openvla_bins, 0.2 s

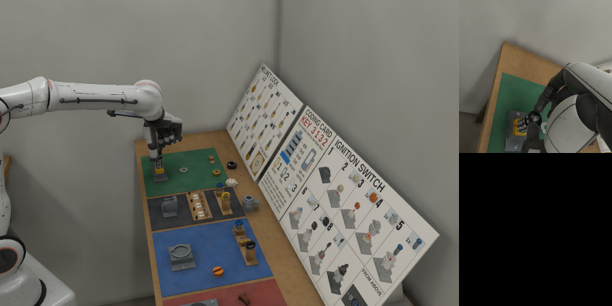R -233 10 1471, 0 88 48, 13 -48 87, 11, tips 24 42 154, 25 87 157, 9 62 97, -14 58 86, -30 57 78. Base. Camera 800, -1 -87 -49

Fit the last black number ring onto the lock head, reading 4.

130 129 127 128 128 128 15 128 128 128 128 128 128 128 128 128 128 128 128 128 128 128 128 128 128
